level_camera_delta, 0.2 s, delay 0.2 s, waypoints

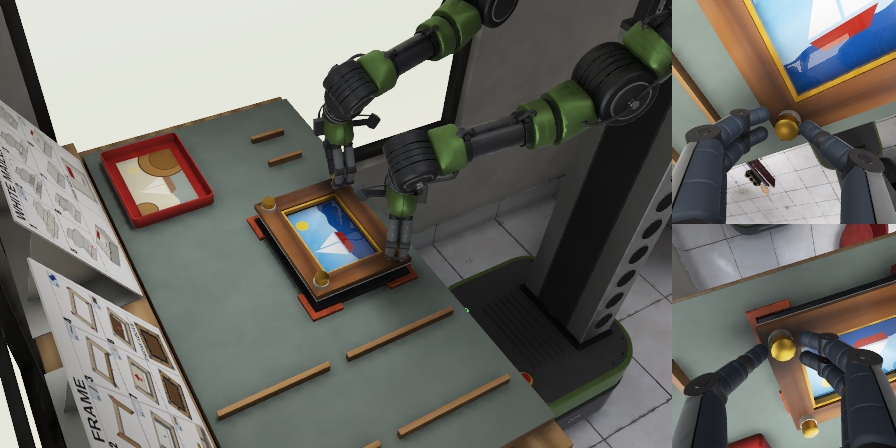R 47 926 1061, 5 99 -15, 32 -16 -93, 31, tips 0 -25 145, 12 23 147, -12 23 147. L 154 925 871, -1 99 -15, 7 15 99, 31, tips 0 25 145, 12 -23 146, -12 -24 147. Base. Camera 1886, 3 71 70, 100 -5 0

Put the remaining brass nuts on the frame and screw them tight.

R500500500501368502499t500500500i500499500m500500500 L500500501501368500499t500499499i500501500m500500500 B501500500
